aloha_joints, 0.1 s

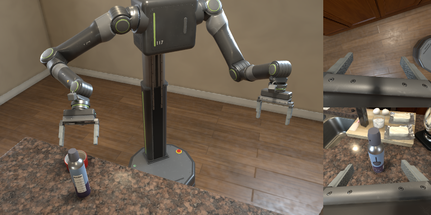R joints -14 64 114 19 -48 -124, 486 -537 1096, 77 -28 -58, -34 -94 0, 110. L joints 37 15 85 23 -104 125, 634 237 1067, 26 -14 -95, -89 -43 -18, 110. Torso joints 890. Camera 1244 -541 1726, -75 33 -57, 40 92 0
[0.650, 0.254, 1.477, 0.399, -1.817, 2.188, 1.00, -0.241, 1.117, 1.985, 0.325, -0.835, -2.170, 1.00, 0.890]

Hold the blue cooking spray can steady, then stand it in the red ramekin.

[0.650, 0.254, 1.476, 0.399, -1.817, 2.188, 1.00, -0.224, 1.068, 1.953, 0.295, -0.813, -2.203, 0.82, 0.890]
